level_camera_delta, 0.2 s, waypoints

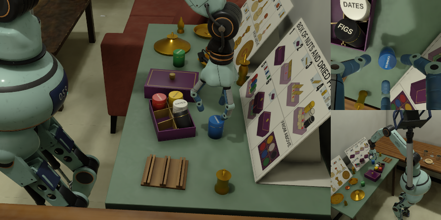R 140 601 822, -1 100 0, 100 1 -6, 61, tips 0 -39 146, 33 19 146, -34 19 147. Base. Camera 1476, 0 60 80, 100 0 0

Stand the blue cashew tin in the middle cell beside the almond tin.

R508505496500500499499t500500500i500500500m500500500 B500500500
